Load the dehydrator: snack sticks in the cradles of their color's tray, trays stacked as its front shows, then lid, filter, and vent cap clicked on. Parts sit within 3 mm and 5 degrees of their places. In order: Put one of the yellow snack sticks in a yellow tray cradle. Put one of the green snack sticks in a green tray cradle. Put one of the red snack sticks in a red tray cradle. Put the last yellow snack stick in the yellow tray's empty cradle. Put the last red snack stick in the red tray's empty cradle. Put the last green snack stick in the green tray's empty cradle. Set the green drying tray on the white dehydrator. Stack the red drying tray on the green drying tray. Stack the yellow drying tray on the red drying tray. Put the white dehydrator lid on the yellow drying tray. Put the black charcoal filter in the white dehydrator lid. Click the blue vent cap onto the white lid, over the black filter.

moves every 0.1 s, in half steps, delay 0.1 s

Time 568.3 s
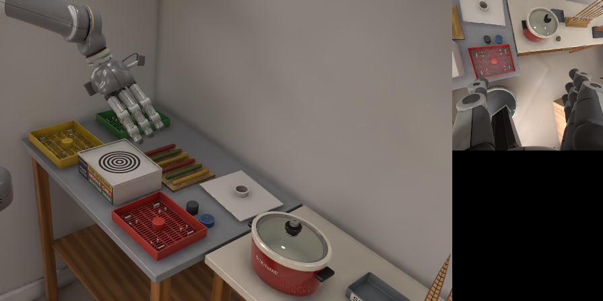C531 R460668546549586488541464416152t500408676i530590678m500590678r470590678e332608584

hold
B500500504
B500500515
B500500530
B500500545
R497500502 B500500556
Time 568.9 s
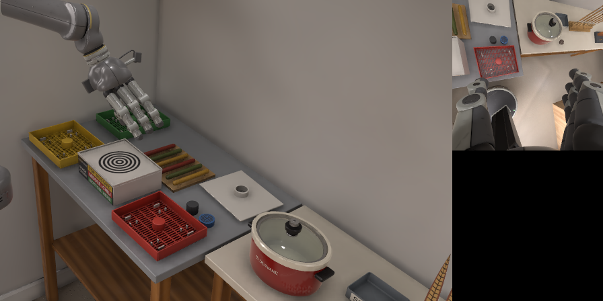C531 R457668553550586491547465419152t500408676i530590678m500590678r470590678e328608583

B500500564
B500500568
B500500570
B500500569
B500500564
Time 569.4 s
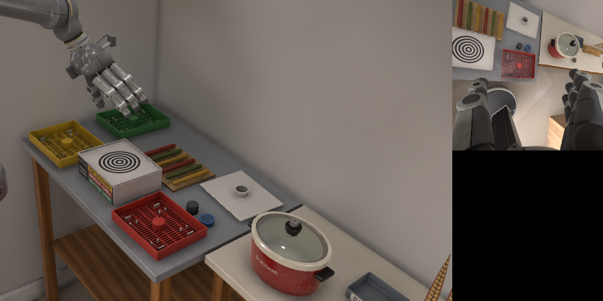C531 R438668581551586505567464435152t500408676i530590678m500590678r470590678e304608573

B500500555
B500500544
B500500531
R503500500 B500500517
R504500499 B503500505
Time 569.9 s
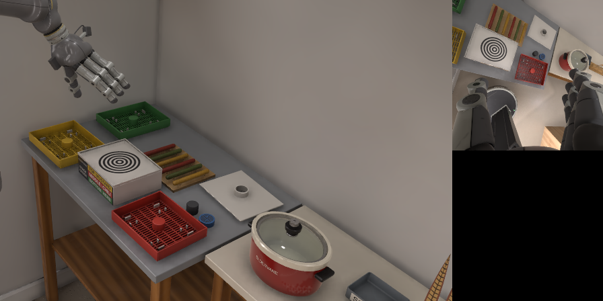C531 R425668593549586512576464446152t500408676i530590678m500590678r470590678e294608565

B513500499
B527500499
B540500499
B549500500
R500500503 B556500500
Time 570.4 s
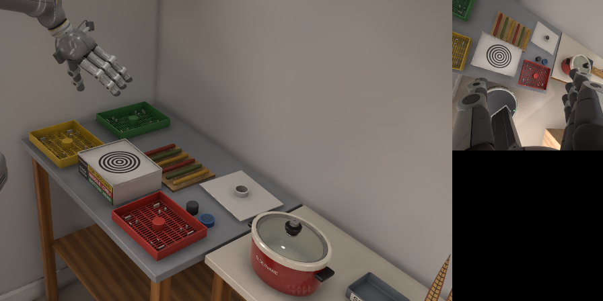C531 R426668606549586513576464446152t500408676i530590678m500590678r470590678e294608576

B559500500
B559500500
B555500500
B548500500
B538500500
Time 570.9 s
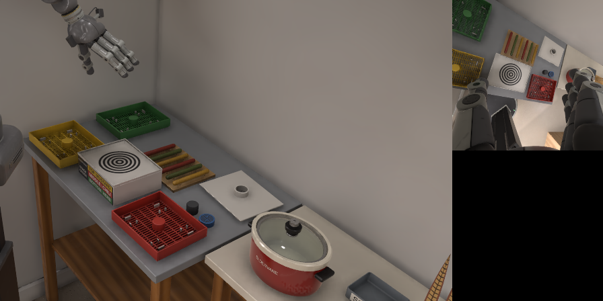C531 R426668638549586512576464446152t500408676i530590678m500590678r470590678e295608608

B526500500
B511500500
hold
hold
hold
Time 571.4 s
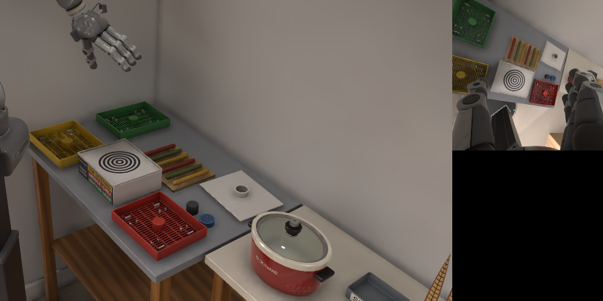C531 R426668646549586512576464446152t500408676i530590678m500590678r470590678e295608620

hold
hold
hold
hold
hold
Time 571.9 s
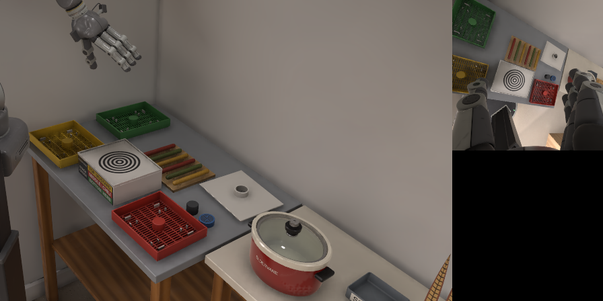C531 R426668646549586513576464446152t500408676i530590678m500590678r470590678e295608619

R518518501501500509500t500506500i500494500m500494500r500494500
R539536499503500518500t500512500i500488500m500488500r500488500
R557552501506500523500i500489500m500489500r500489500
R563560501508502524500t500510499i500490499m500490499r500490499
R559560499507504520500t500508499i500490499m500490499r500490499e621448506
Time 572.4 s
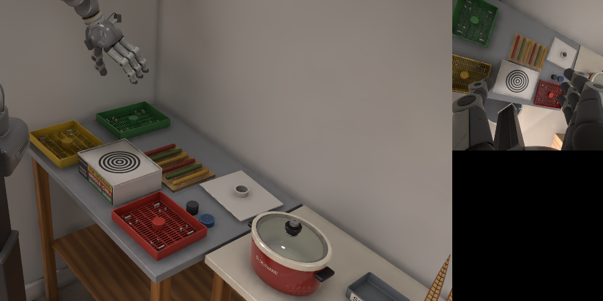C531 R435678647537592515580477445136t500419676i530578679m500578679r470578679e309599622

R557556501506504515500t500507500i500489500m500489500r500489500e610462505
R556556499504504512500t500506500i500488500m500488500r500488500e601480510
R557560501504506509500t500507500i500487500m500487500r500488500e595492515
R561564503505508506500t500507500i500488500m500488500r500488500e590504526
R564568500504510502500t500508499i500488500m500488500r500488500e584522538
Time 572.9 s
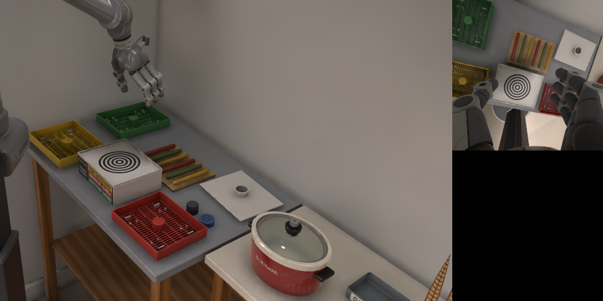C531 R451694647524595517580491440109t500429676i530561678m500561678r470561678e340591626

R569574500504510499500t500509499i500488500m500488500r500488500e577536545
R570576501503510498500t500510500i500488500m500488500r500488500
R570578501502510496500t500510500i500488500m500488500r500488500
R570578501502510496500t500511500i500488500m500488500r500488500
R572578500500512497500t500511500i500488500m500488500r500488500
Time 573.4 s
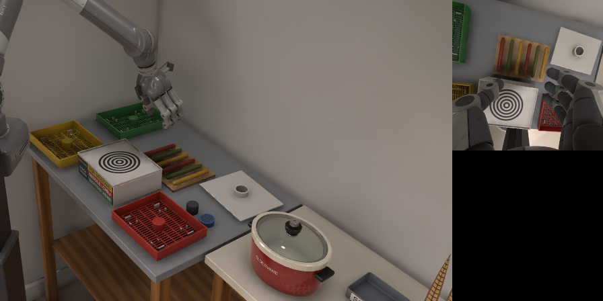C531 R470715648526595517574492433079t500441676i530543678m500543678r470544678e363601638

R572578500498512501500t500510500i500488500m500488500r500488500
R570578501497510507500t500512500i500488500m500488500r500488500
R571578503494510512500t500512500i500488500m500488500r500488500
R573580502489510515500t500512500i500495500m500495500r500495500
R570578504489508518500t500512500i500495500m500495500r500495500
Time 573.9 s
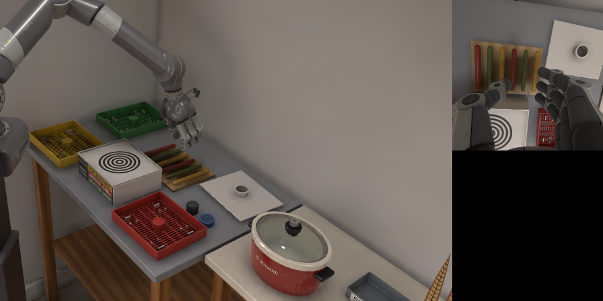C531 R490736649520597511567495426046t500457676i530526678m500526678r470526678e385622647

R564570503488506521500t500512500i500497500m500497500r500497500e591606496
R553562501488504521500t500512500r500497500
R540552501490502517500t500502500
R526536501494500512500t500508498i500495499m500495499r500494499
Rt500506500i500499500m500499500r500499500
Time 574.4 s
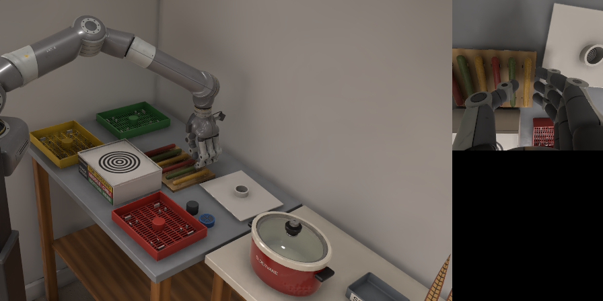C531 R504753649501600499564498423029t500470676i530522678m500522678r470522678e409648645

Rt500508498i500497499m500497499r500497499
Rt500501500i500502500m500502500r500502500
R500500500t500501500
R499510498t500500501
R496530498500500497500
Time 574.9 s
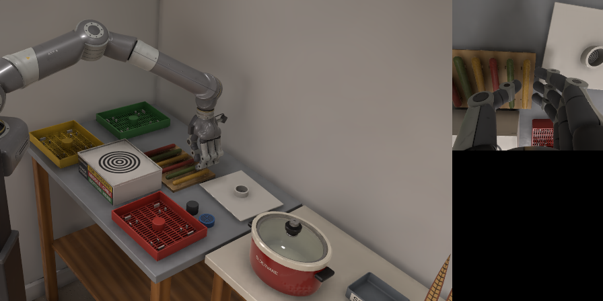C531 R505754649501600499564499424023t500475675i530521678m500521678r470521678e411651643

R496542498
R497544500
R500536500
R500528500500498500500
R498518501t500505500i500496500m500496500r500496500
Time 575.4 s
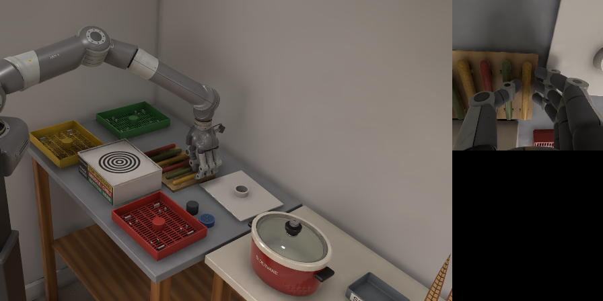C531 R504765649502600499565498424023t500476676i530522678m500522678r470522678e412656644

R497508502
R497504502i500496500m500496500r500496500
Rt500505500i500496500m500496500r500496500
Rt500505500i500496500m500496500r500496500
Rt500499500i500496500m500496500r500496500
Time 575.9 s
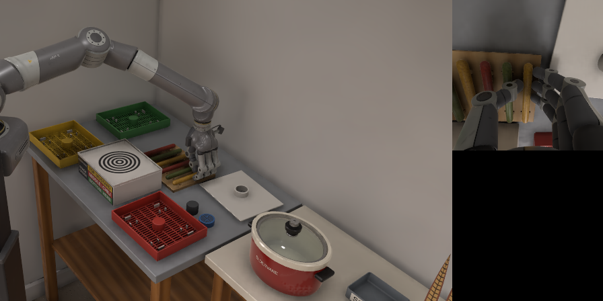C531 R503766650502600499565498424014t500480676i530518678m500518678r470517678e412657644

Rt500502499i500500499m500500499r500500499
Rt500505498i500499499m500499499r500499499
Rt500509497i500498499m500498499r500498499
hold
R500500497r500497499
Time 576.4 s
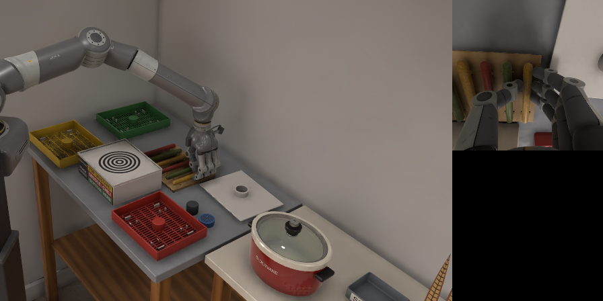C531 R503766650501600499565498424013t500481676i530517678m500517678r470517678e412657644

R500488497i500497499m500497499
R500472500i500496499m500496499r500496499
R498456501
R500452500
R500458500
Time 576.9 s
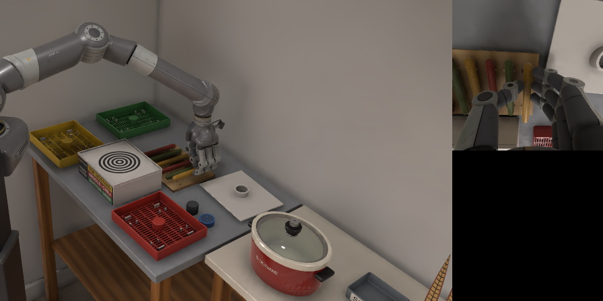C531 R503759649502600499565498424012t500482675i530517678m500517678r470517678e411653644

R500470500
R500486500
R500496500
hold
hold
R493472500502508499500e481486509
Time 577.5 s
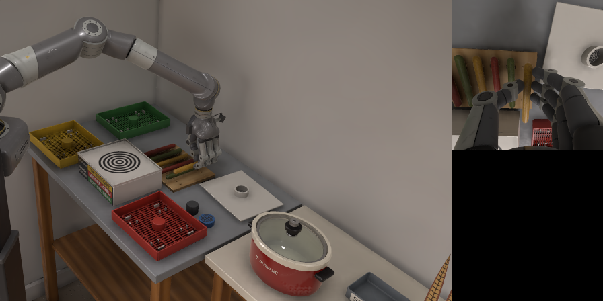C531 R504754649502600499565498424012t500481675i530517678m500517678r470517678e410649644

R482446503504516495500
R462434505507520490500
R440438506511526485500
R425450510514528485500
R415464512515528487500
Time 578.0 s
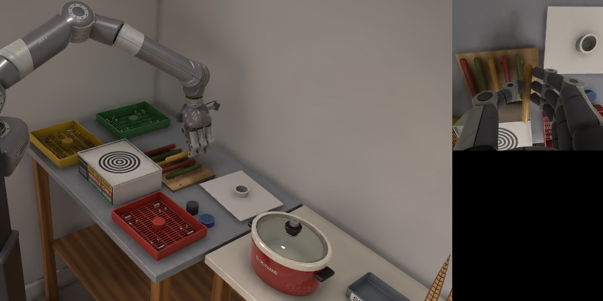C531 R496741650510599504552499415012t500481675i530517678m500517678r470517678e397637649

R408474513516530488500e391450520
R401482513517530493500e392458514
R395490515516530498500e397464508
R395496515516530501500
R395502515514530502500
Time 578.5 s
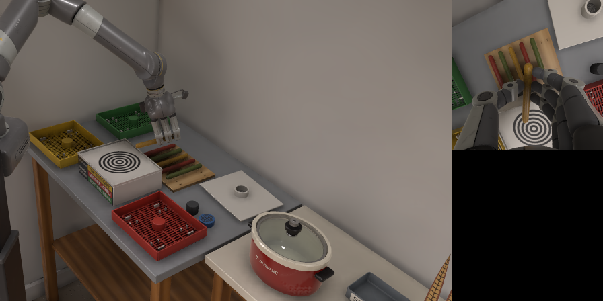C531 R470734654522596516526510404012t500481675i530517678m500517678r470517678e367623653

R393506516512528506500
R394508517511528512500
R396510516509528513500
R396514516508528514500e419500490
R394516517506526515500
